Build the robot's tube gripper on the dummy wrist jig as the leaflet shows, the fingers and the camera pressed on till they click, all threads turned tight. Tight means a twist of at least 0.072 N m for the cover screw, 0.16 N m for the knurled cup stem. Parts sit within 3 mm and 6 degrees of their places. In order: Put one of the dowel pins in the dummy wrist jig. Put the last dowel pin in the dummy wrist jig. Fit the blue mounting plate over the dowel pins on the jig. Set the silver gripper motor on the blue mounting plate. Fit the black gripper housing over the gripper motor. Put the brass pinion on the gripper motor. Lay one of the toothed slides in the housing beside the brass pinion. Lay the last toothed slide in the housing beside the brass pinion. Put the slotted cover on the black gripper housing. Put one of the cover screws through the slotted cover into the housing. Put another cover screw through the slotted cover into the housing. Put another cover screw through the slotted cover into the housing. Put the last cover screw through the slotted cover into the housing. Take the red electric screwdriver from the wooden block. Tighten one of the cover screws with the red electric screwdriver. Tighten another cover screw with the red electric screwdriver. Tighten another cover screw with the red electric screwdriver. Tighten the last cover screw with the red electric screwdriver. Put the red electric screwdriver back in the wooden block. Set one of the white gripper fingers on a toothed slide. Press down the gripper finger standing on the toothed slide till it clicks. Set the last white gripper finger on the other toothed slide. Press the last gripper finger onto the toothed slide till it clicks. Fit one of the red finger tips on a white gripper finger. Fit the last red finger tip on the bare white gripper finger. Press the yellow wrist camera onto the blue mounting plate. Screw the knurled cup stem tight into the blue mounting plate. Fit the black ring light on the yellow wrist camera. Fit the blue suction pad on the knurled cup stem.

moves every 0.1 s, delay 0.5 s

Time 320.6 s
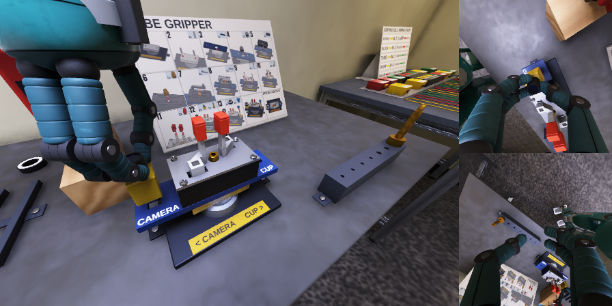C537 R582490284500600500468500405028t500477646i512522647m488522647e633445231 L475528283500600491505509600010t500514644i512486646m488486646e406441279 E500538

L500500500501501500500
L501501500
L501502500
L500502500
L500503500
L500503500
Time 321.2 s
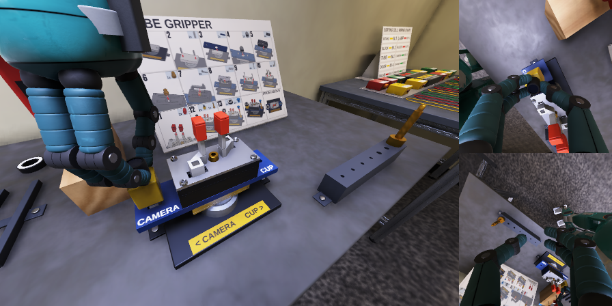C537 R581490284500600500468500405028t500477646i512522647m488522647e633445231 L475529283500600492507508599010t500514644i512486646m488486646e407442279 E500538

L500503500
L500502500
L500502500
hold
L500501500
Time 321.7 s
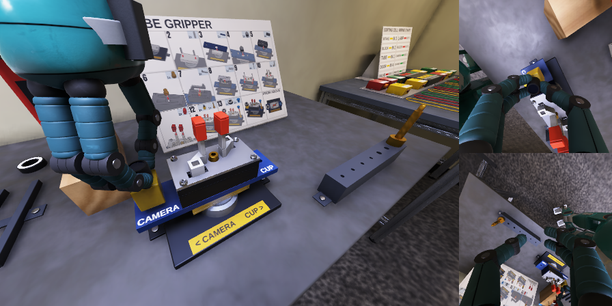C537 R581490284500600500468500405028t500477646i512522647m488522647e633445231 L475530283500600493507507599010t500514644i512486646m488486646e407442279 E500538

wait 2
R501495507500503500500t500503499i500498499m500498499
R503492515500506500500t500512496i500491497m500491497
R506496526501510500500t500504499i500497499m500497499
R508504536501513500500t500512496i500491498m500491498
R509512544500515500500t500500501i500500501m500500501
